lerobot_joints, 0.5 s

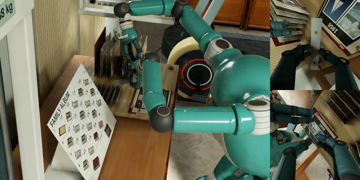R joints 121 98 -87 94 141 -95 85, 429 -311 185, -25 50 -83, 43 -70 -56, 11, tips 0 -15 145, 12 13 146, -12 14 147. L joints 111 24 -60 97 69 -66 26, 461 -228 138, 23 -63 -74, -23 70 -67, 20, tips 0 19 145, 12 -18 147, -12 -18 146. Torso joints 393. Base. Camera 691 1389 1104, -13 -84 -53, -99 12 5
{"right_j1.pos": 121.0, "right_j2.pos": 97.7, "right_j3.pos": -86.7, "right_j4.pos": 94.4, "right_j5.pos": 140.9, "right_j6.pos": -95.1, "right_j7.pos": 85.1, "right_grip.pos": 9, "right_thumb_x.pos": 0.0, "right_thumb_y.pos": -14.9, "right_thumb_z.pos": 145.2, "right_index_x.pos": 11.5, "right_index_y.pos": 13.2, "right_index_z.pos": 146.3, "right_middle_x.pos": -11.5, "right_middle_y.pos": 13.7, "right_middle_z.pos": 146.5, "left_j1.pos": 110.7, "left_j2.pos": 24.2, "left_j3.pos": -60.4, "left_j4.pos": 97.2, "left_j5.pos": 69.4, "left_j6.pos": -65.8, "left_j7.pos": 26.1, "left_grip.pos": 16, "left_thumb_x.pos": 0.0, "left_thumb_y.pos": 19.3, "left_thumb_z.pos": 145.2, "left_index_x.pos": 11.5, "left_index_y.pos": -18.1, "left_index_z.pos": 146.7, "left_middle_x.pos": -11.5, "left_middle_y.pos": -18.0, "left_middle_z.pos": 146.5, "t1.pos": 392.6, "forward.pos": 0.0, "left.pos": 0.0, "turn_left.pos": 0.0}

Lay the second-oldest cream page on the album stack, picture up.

{"right_j1.pos": 125.7, "right_j2.pos": 99.5, "right_j3.pos": -81.1, "right_j4.pos": 92.1, "right_j5.pos": 128.6, "right_j6.pos": -108.4, "right_j7.pos": 69.5, "right_grip.pos": 0, "right_thumb_x.pos": 0.0, "right_thumb_y.pos": -7.4, "right_thumb_z.pos": 142.4, "right_index_x.pos": 11.5, "right_index_y.pos": 7.4, "right_index_z.pos": 144.2, "right_middle_x.pos": -11.5, "right_middle_y.pos": 7.5, "right_middle_z.pos": 144.4, "left_j1.pos": 116.1, "left_j2.pos": 23.5, "left_j3.pos": -61.1, "left_j4.pos": 94.2, "left_j5.pos": 83.7, "left_j6.pos": -77.1, "left_j7.pos": 11.0, "left_grip.pos": 4, "left_thumb_x.pos": 0.0, "left_thumb_y.pos": 13.7, "left_thumb_z.pos": 143.4, "left_index_x.pos": 11.5, "left_index_y.pos": -13.4, "left_index_z.pos": 145.5, "left_middle_x.pos": -11.5, "left_middle_y.pos": -14.6, "left_middle_z.pos": 144.9, "t1.pos": 392.6, "forward.pos": 0.0, "left.pos": 0.0, "turn_left.pos": 0.0}
